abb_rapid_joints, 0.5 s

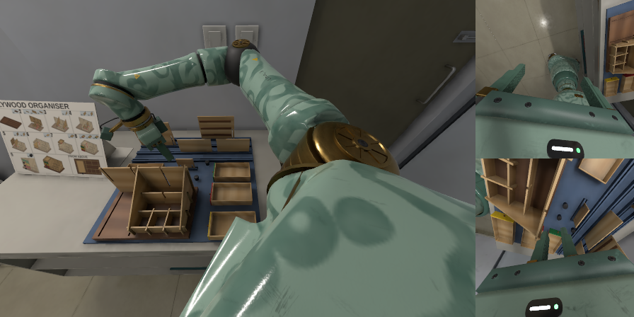R joints 110 46 -106 97 -121 118 -55, 475 -282 192, -16 -16 -97, 90 -43 -8, 24. L joints 142 48 -110 112 160 -113 97, 402 219 361, 0 0 -100, 0 -100 0, 110. Torso joints 325. Base. Head -62 46. Camera 109 -71 543, 33 -61 -72, -88 -48 0
T_ROB_R: MoveAbsJ [110.0,45.9,-105.6,96.9,-120.9,117.8,-55.2], vmax, fine, tool0;
T_ROB_R: g_MoveTo 24.0;
T_ROB_L: MoveAbsJ [142.4,47.8,-110.3,112.2,159.6,-113.5,97.1], vmax, fine, tool0;
T_ROB_L: g_MoveTo 110.0;
Set_torso [325.5];
Set_base [0.0,0.0,0.0];
Set_head [-61.6,45.8];

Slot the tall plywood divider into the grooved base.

T_ROB_R: MoveAbsJ [104.9,44.1,-107.7,81.6,-122.6,117.6,-47.6], vmax, fine, tool0;
Set_base [-0.2,-0.1,0.0];
